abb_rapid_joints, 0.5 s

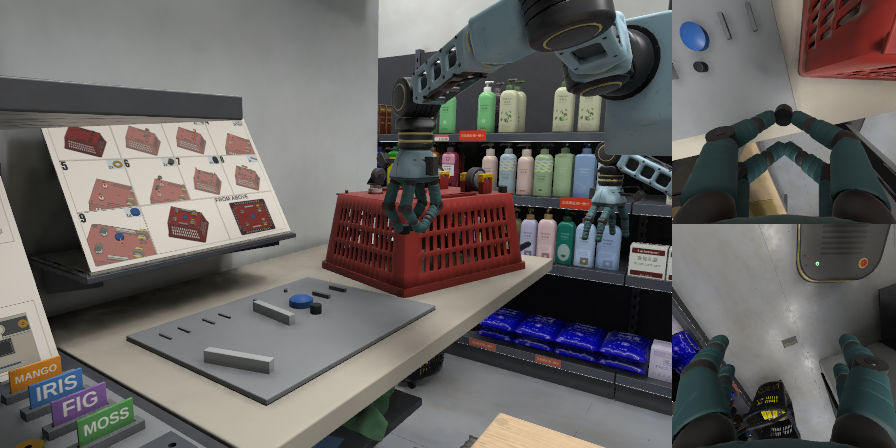R joints -11 15 7 126 18 -115 -87, 333 -301 47, 0 0 -100, 0 100 0, 112, tips 19 -66 131, 19 66 131, -19 66 131, -19 -66 131. L joints 74 121 -91 132 -94 74 -73, 250 455 153, 1 1 -100, 9 -100 -1, 12, tips 19 14 130, 19 -15 131, -19 -4 127, -19 6 127. Torso joints 740. Base. Camera -417 1023 303, 84 -51 -17, -52 -85 0
T_ROB_R: MoveAbsJ [-11.3,14.9,7.1,125.7,17.6,-114.9,-86.6], vmax, fine, tool0;
T_ROB_R: g_MoveTo 111.7;
T_ROB_R: Set_thumb [18.6,-65.9,131.2];
T_ROB_R: Set_index [18.6,65.7,131.2];
T_ROB_R: Set_middle [-18.6,65.7,131.2];
T_ROB_R: Set_ring [-18.6,-65.7,131.2];
T_ROB_L: MoveAbsJ [74.2,121.0,-90.9,132.4,-94.3,73.6,-73.0], vmax, fine, tool0;
T_ROB_L: g_MoveTo 12.5;
T_ROB_L: Set_thumb [18.7,13.6,129.9];
T_ROB_L: Set_index [18.6,-15.1,130.7];
T_ROB_L: Set_middle [-18.6,-4.5,126.6];
T_ROB_L: Set_ring [-18.6,5.9,126.9];
Set_torso [740.1];
Set_base [0.0,0.0,0.0];

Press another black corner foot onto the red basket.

T_ROB_R: MoveAbsJ [-11.3,14.9,7.1,125.6,17.6,-114.8,-86.6], vmax, fine, tool0;
T_ROB_L: MoveAbsJ [81.1,97.6,-70.1,132.1,-82.2,98.1,-26.4], vmax, fine, tool0;
T_ROB_L: g_MoveTo 0.0;
T_ROB_L: Set_thumb [18.7,-5.7,121.0];
T_ROB_L: Set_index [18.6,15.9,113.7];
T_ROB_L: Set_middle [-18.6,14.0,115.4];
T_ROB_L: Set_ring [-18.6,-12.0,115.7];
